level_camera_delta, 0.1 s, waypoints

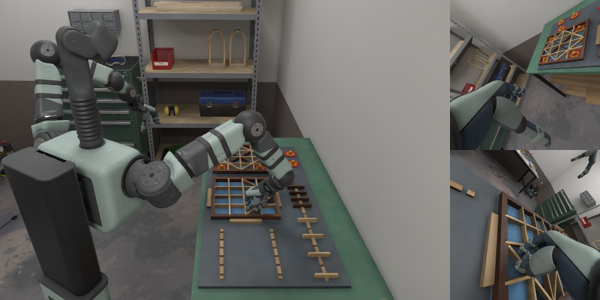R 113 797 980, 3 100 4, -75 0 67, 8, tips 12 28 105, 20 49 105, 4 48 106, -8 36 47. L -312 581 1256, 0 100 0, -49 0 -87, 81, tips 13 10 103, 18 -89 104, 3 -89 105, -11 -90 102. Base. Camera 834, 0 48 88, 100 -1 0

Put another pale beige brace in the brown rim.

R512474497499500500505t500498500i500504500m501504500r500498506 L500500500500500500500 B500500500
